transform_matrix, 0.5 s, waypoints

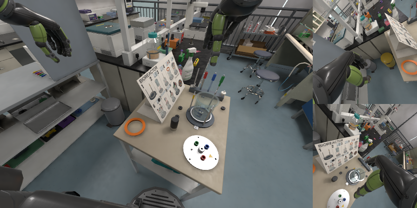R 461 -87 450, 0 0 -100, 100 0 0, 96, tips 15 -12 123, 21 106 124, 4 106 125, -13 107 122, -28 104 102. L 425 388 424, 0 1 -100, -100 0 0, 32, tips 15 -23 124, 21 -71 125, 4 -70 125, -12 -71 121, -27 -72 109. Base. Head 9 46. Camera 102 15 583, 68 11 -72, 16 -99 0
right matrix: 0.000 1.000 -0.003 0.461 1.000 0.000 -0.002 -0.087 -0.002 -0.003 -1.000 0.450; gripper: 0.096; thumb: 0.015 -0.012 0.123; index: 0.021 0.106 0.124; middle: 0.004 0.106 0.125; ring: -0.013 0.107 0.122; little: -0.028 0.104 0.102
left matrix: -0.002 -1.000 0.000 0.425 -1.000 0.002 0.011 0.388 -0.011 0.000 -1.000 0.424; gripper: 0.032; thumb: 0.015 -0.023 0.124; index: 0.021 -0.071 0.125; middle: 0.004 -0.070 0.125; ring: -0.012 -0.071 0.121; little: -0.027 -0.072 0.109
base: 0.000 0.000 0.000
head: 0.158 0.803

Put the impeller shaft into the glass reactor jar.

right matrix: 0.000 1.000 -0.002 0.461 1.000 0.000 -0.001 -0.088 -0.001 -0.002 -1.000 0.450
left matrix: -0.002 -1.000 0.001 0.425 -1.000 0.002 0.011 0.387 -0.011 -0.001 -1.000 0.425; thumb: 0.016 -0.024 0.124; little: -0.027 -0.073 0.109
base: 0.104 0.077 -0.097
